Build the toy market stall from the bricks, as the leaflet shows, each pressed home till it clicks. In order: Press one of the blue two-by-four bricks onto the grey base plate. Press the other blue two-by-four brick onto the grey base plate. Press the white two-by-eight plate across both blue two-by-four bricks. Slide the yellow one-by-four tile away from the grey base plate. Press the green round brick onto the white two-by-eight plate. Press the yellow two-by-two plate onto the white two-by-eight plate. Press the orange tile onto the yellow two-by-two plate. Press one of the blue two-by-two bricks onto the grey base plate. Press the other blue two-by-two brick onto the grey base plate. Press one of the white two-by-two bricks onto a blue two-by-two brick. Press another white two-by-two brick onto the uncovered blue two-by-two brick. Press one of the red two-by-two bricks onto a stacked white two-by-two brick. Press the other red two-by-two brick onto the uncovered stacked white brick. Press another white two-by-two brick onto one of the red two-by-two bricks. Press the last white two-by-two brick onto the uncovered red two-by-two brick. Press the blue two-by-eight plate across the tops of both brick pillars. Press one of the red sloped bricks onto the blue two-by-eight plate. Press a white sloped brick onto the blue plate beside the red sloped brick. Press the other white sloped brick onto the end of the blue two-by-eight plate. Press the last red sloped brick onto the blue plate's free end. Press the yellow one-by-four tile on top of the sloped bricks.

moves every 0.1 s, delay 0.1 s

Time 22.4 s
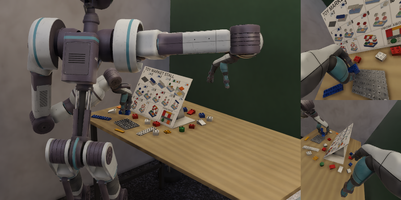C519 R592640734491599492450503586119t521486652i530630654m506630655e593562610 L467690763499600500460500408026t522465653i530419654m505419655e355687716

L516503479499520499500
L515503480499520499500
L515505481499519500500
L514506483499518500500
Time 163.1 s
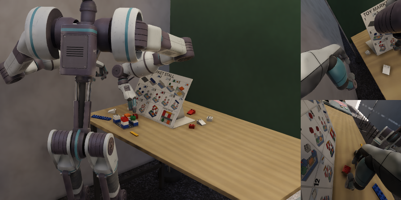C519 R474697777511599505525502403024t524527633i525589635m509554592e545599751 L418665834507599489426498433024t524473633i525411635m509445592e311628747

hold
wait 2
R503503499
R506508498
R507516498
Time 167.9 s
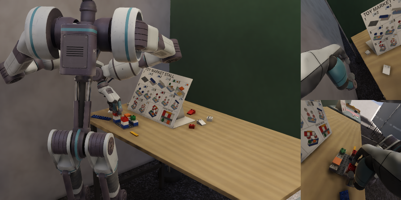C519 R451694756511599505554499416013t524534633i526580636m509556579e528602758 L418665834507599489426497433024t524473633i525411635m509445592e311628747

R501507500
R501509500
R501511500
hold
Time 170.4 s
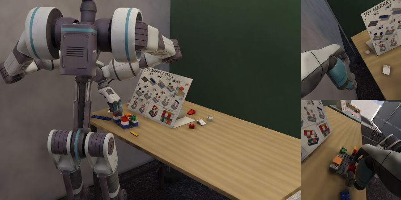C519 R451695756511599505554499416016t525533633i526583636m509556579e528603758 L418665834507599489426498433024t524473633i525411635m509445592e311628747

R512480494500505500500t500493500i499507499m500499507
R522475488500509500500t500497501i500505500m500500507e531484490
R534474481500513500500i500501500m500500507e545483482
R542476477500516500500m500500507e554484473
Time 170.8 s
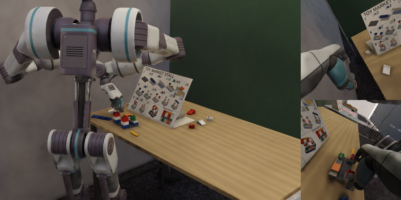C519 R456687754511599505548499412025t524526633i525589635m509555584e536598756 L418665834507599489426498433024t524473633i525411635m509445592e311628747

R546479474499517501500m500499506e558486466
R547479475499517500500
R548480474499518500500m500500502
R547480474500518500500
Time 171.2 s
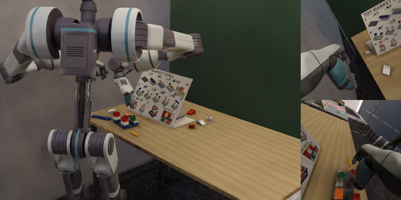C519 R475678743511599503526500403024t524527633i525589635m509554592e559592743 L418665834507599489426498433024t524473633i525411635m509445592e311628747

R547480473500518500500e552481446
R547481474499517500500e548479443
R548480474499517499500e544480438
R547480475499518499500e541481433
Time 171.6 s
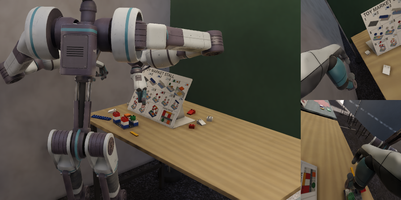C519 R495669732511599501500501400024t524527633i525589635m509554593e582584720 L418665834507599489426498433024t524473633i525411635m509445592e311628747

R548480476499518500500e536480430
R549480479499517500500e531480428
R550479488500517499500
R551477498500517499500
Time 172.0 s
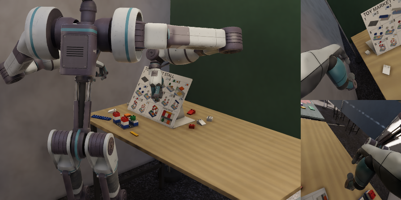C519 R515661722511599497474500403024t524527633i525589635m509554593e597576689 L418665833507599489426497433024t524473633i525411635m509445592e311628747

R550477510499517499500
R548478520500517499500
R545480529500517499500
R543481533500517499500
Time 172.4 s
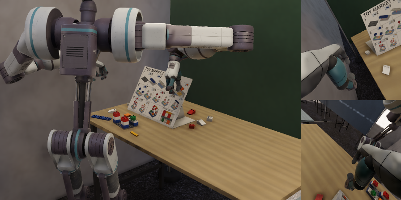C519 R536651725510599495450500413024t524527633i525589635m509554593e602570667 L418665833507599489426498433024t524473633i525411635m509445592e311628747

R542480535500517499500
R542480535500517499500e500492502
R541481534500517499500
R541480534501517499500
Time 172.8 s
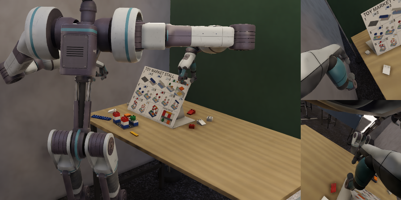C519 R554642739508599492430500429024t524527633i525589635m509554593e603567665 L418665834507599489426498433024t524473633i525411635m509445592e311628747

R541481534501517499500
R542481535500517499500
R542483535500517499500
R542488535501517498500
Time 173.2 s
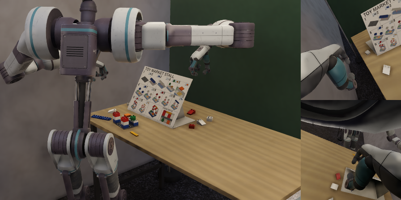C519 R572634753506599490414500449024t524527633i525589635m509554593e602566668 L418665833506599489426498433024t524473633i525411635m509445592e311628747

R539505532501517498500
R533524528500517498500e496503518
R521543518500517499500e498506512
R510553509501517499500
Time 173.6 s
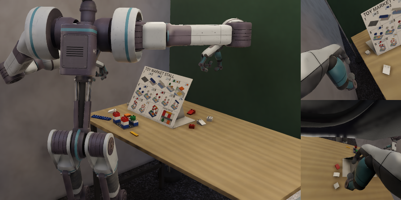C519 R588635766504599488404500472024t524527633i525589635m509554593e601567676 L418665833506599489426497433024t524473633i525411635m509445592e311628747

R503560502501517498500
R501557501501518498500
R499558499501518499500
R498560499501517499500e499513497
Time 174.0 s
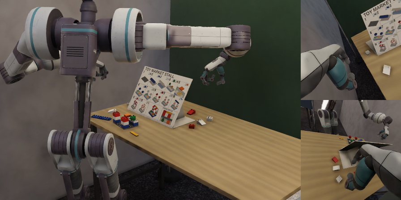C519 R591658769502599487400502498024t524527633i525589635m509554593e601572677 L418665834507599489426498433024t524473633i525412635m509445592e311628747

R499559500501517499500e499512501
R499558501501517500500e498514501
R499555499501514500500e498517503
R499545499502511499500e498514501
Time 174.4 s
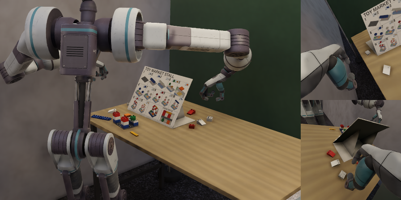C519 R591682769499599486403502523024t524527633i525589635m509554593e600578678 L418666833506599489426497433024t524473633i525412635m509445592e311628747

R498532499501507499500e498510502
R498521499501504500500
R498510499
R499504499
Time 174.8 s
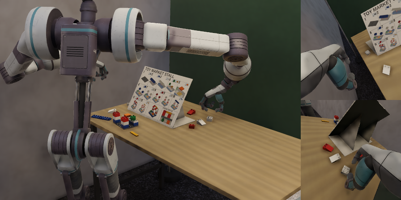C519 R591696769498599487406502534024t524527633i525589635m509554593e599583679 L418665833506599489426497433024t524473633i525412635m509445592e311628747

hold
hold
hold
R498503498
R495508496
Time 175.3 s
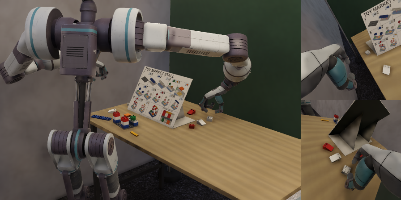C519 R591697769498599488406502535024t524527633i525589635m509554593e599583679 L418665834507599489426498433024t524473633i525412635m509445592e311628747

R494516494
R495522494500499499500t500502500i500499500
R497520496t500505500i501496500
R499514499500500500500i500496500
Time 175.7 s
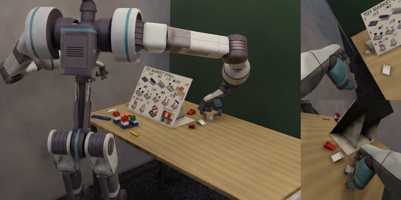C519 R589703766498599488406502534023t524528633i525588635m509554593e599585679 L418665833507599489426498433024t524473633i525412635m509445592e311628747

Ri500496500
R500502500t499502500i500496500
Ri501496501
Rt500502500i501496500
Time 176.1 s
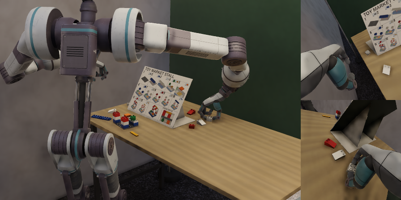C519 R589707766498599488406502534017t525532633i526584635m509554593e598587680 L418665834507599489426497433024t524473633i525412635m509445592e311628747

Rt501502499i501497499m500500499
Rt501507497i501493496m500500496
Rt501511496i501490495
Rm500500496
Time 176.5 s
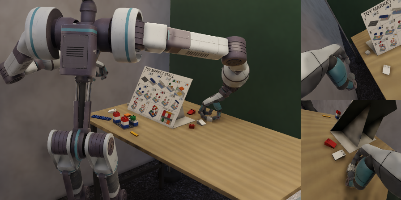C519 R589707766498599488406502534015t524533633i526581635m509554592e598587680 L418665834507599489426498433024t524473633i525412635m509445592e311628747

Rt501512497i502488496m500500496
Rm500500496
Rt501511496m500500496
Ri502488495m500500496
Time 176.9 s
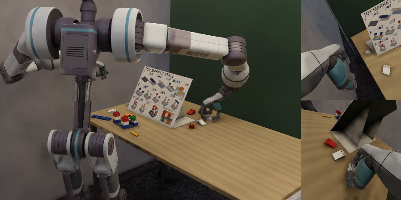C519 R589707766498599488406502534013t525534633i526581635m509555586e598587680 L418665834507599489426498433024t524473633i525412635m509445592e311628747

R500500500
R500495500m500500496
R499488499500499500500
R495478493500497500500e504485489
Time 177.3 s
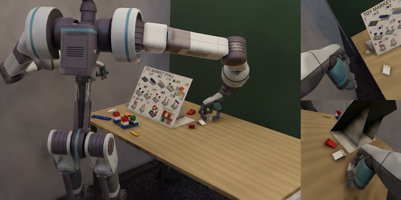C519 R589706766498599488406502534013t525534633i526581635m509555581e598587680 L418665834507599489426497433024t524473633i525412635m509445592e311628747

R490472484500496500500m500501499
R484473470500494500500
R477482457499492500500
R473489453500492501500
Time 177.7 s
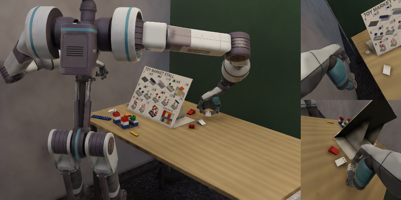C519 R585696760499599488404503528013t525534633i526581635m509555579e601580671 L418665834507599489426497433024t524473633i525412635m509445592e311627747

R472493452500492501500
R472496450499492501500
R472496451499492501500
R472497451499491501500
